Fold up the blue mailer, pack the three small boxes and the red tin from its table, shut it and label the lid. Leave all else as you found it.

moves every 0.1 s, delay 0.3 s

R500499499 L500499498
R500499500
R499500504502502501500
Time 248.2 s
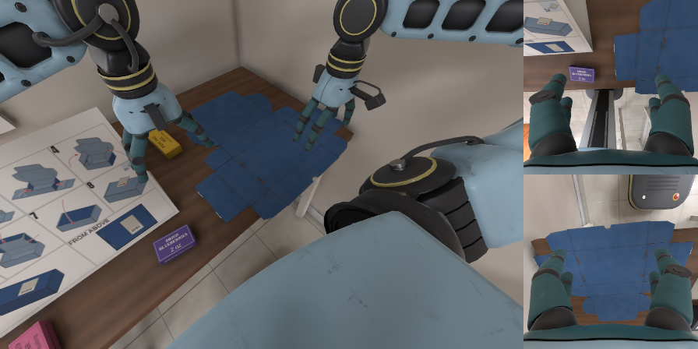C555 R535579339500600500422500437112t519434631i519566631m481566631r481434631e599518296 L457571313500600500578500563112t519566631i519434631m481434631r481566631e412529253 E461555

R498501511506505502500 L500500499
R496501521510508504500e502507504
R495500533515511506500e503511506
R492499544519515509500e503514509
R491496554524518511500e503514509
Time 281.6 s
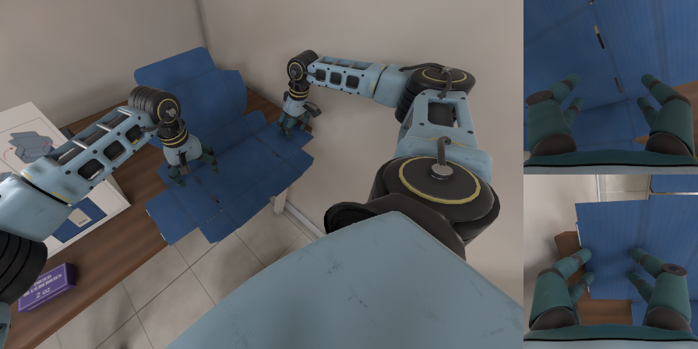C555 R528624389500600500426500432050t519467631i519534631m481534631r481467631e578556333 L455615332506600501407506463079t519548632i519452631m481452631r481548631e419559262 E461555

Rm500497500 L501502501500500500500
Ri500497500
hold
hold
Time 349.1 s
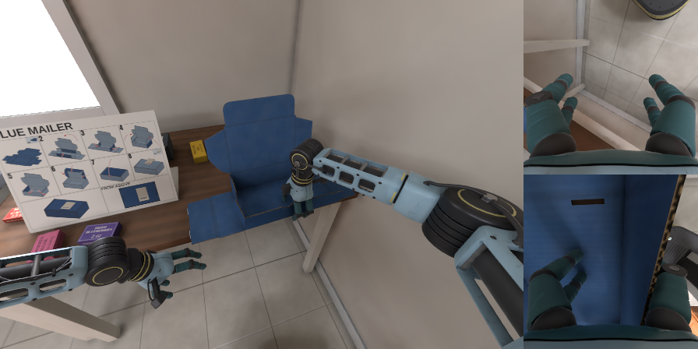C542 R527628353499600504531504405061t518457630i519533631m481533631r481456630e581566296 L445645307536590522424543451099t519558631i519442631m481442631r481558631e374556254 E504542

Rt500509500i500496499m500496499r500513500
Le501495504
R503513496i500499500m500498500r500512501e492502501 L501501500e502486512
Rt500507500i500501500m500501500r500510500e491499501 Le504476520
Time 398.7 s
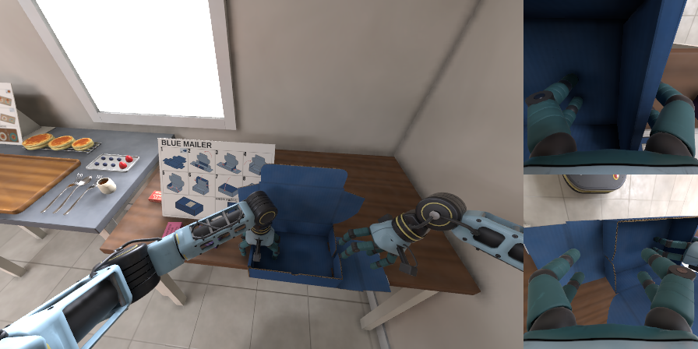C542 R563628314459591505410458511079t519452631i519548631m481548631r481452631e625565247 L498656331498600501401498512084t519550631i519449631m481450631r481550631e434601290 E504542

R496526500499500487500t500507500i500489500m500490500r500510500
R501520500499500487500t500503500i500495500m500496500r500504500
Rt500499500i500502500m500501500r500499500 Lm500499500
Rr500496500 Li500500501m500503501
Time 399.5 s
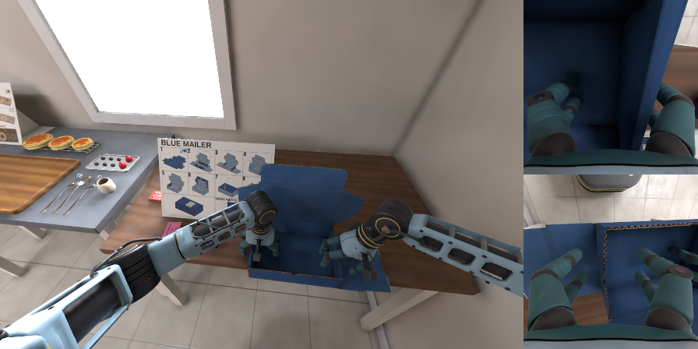C542 R554641315474596503404473511072t519455631i519543631m481544631r481456631e619573258 L498656331498600500401498512083t519550631i519450631m481446631r481550631e434601290 E504542

R511490497500500502500t500493500i500508500m500508500r500492500 L499507499
R524482494501501505500t500495500i500506500m500506500r500494500 L499508499m500503500
R539484488501503507500t500492500i500509500m500509500r500491500
R551493482501505509500
R559504478501506508500 L499509499
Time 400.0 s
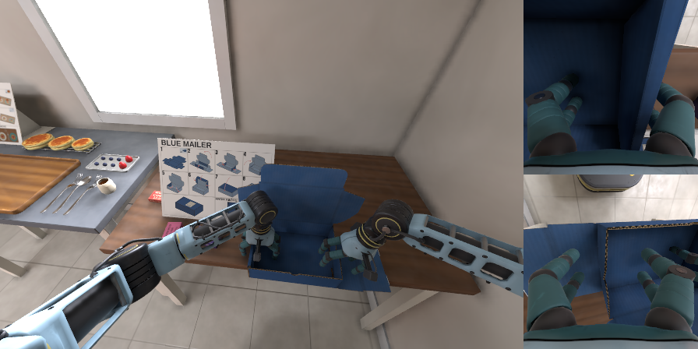C542 R554641315474597503404474511081t519451631i519548631m481548631r481452631e620572257 L498656331498600500401498512083t519550631i519450631m481449631r481550631e434601290 E504542

R563509475501507508500
R564512475502508508500 Lm500502501
R564513474501508508500
R561517476502508507500 Lm500501501
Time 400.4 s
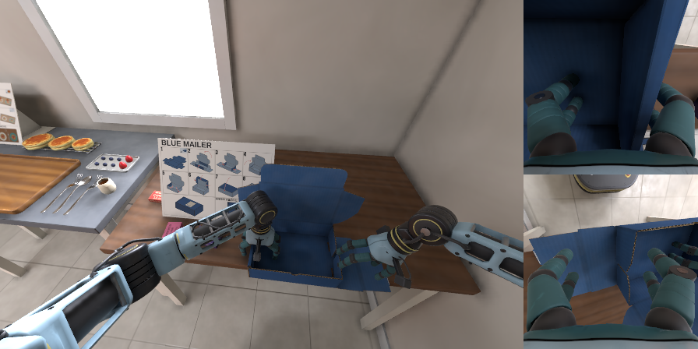C542 R567637311467594505407466514098t519443631i519557631m481557631r481443631e625564244 L498656331498600500401498512083t519550631i519450631m481450631r481550631e434601290 E504542

R557523477502508507500
R549533480502508506500 Li500498501
R541541482502507506500
R532548485502507506500
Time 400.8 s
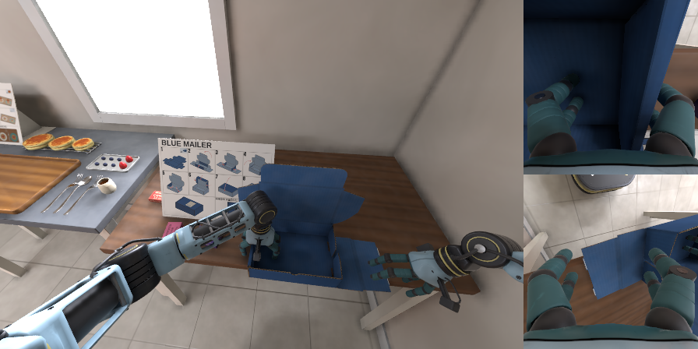C542 R590641302458590511413456522100t519442631i519558631m481558631r481442631e627556231 L498656331499600500401499512083t519550631i519451631m481451631r481550631e434601291 E504542

R526551487502506505500
R516552491501505504500 Li500498500
R506553494501503503500
R496552498501502503500 Lm500500501
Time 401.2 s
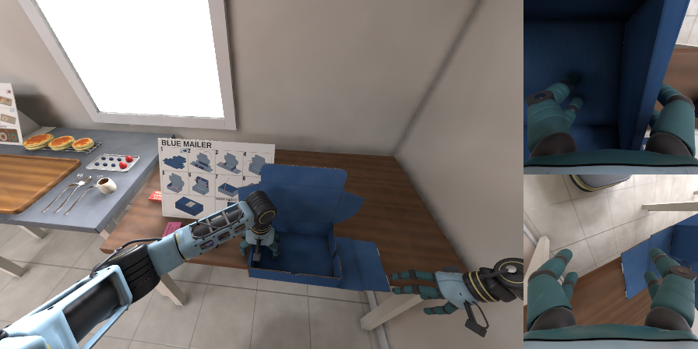C542 R604653296451586517419449528100t519442631i519558631m481558631r481442631e627556230 L498656331499600500401499512083t519550631i519451631m481451631r481550631e434601291 E504542

R490549500501501502500 Li500497500
R485535502
R481519502e497510510
R479507502
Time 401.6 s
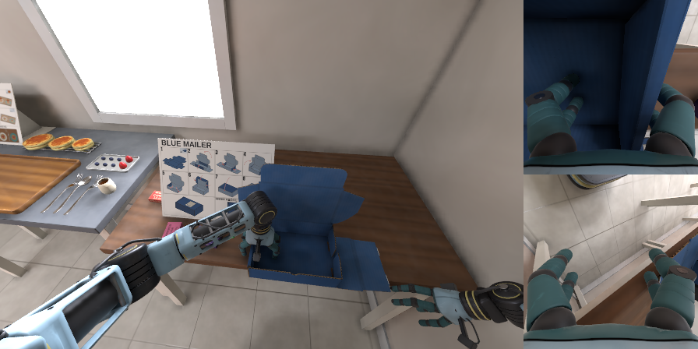C542 R608670294447583520423444530100t519442631i519558631m481558631r481442631e626566236 L498656331499600501401499512083t519550631i519451631m481451631r481550631e434601291 E504542

R479499503
R484490502500500499500 Li500497501
R491481501500500498500
R496474500499500498500 Lm500499501
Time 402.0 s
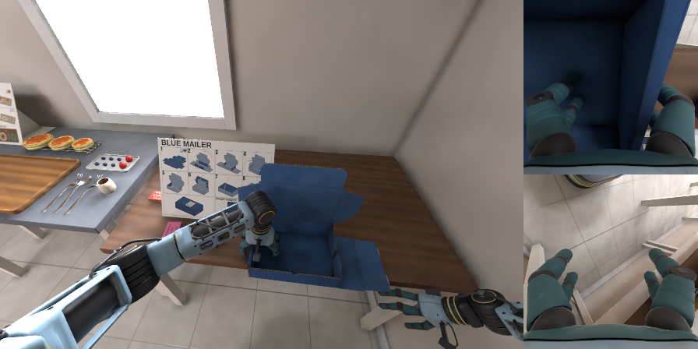C542 R603679294447582521424443530100t519442631i519558631m481558631r481442631e624571240 L498656331499600501401499512083t519550631i519451631m481450631r481550631e434601291 E504542

R498471501499499498500 Lm500499500
R496467503499495497500
R495464506498490495500t500501500 L498509499i500496501
R492460509498485495500t500506501i500491502m500492502r500509502 Li500496500
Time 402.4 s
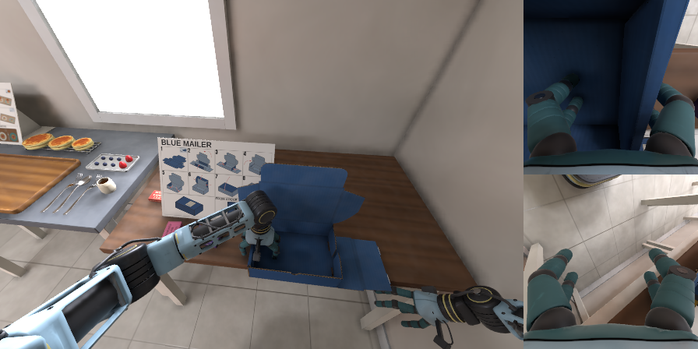C542 R599674295448583521423444531100t519442631i519558631m481558631r481442631e626567238 L498655331499600501401499512083t519550631i519450631m481450631r481550631e434601291 E504542

R488457512498482494500t500513502i500480502m500481502r500520502
R484454518498484494500t500522501i500466500m500467500r500534500
R480451525499488494500t500530498i500455493m500456493r500545493
R477449530499492495500t500526495i500463490m500463490r500537490
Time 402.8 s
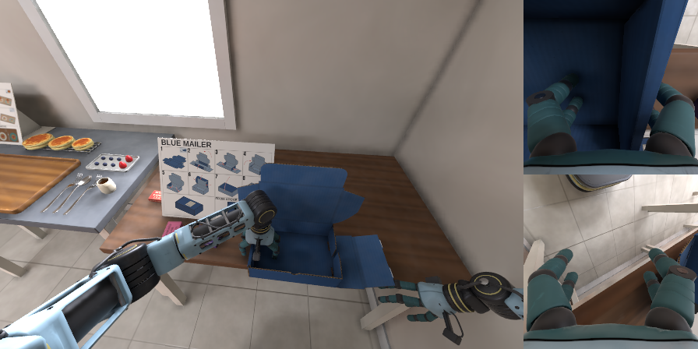C542 R597663296450585516418448525097t519443631i519557632m481557632r481443632e627561234 L498655331499600500401499512083t519550631i519450631m481450631r481550631e434601291 E504542

R475449532499495496500t500493499i500515499m500518498r500485499
R470454528499497496500t500478500i500534502m500542500r500466502
R464460524m500549499 Lm500501500
R459466520499499498500m500536494
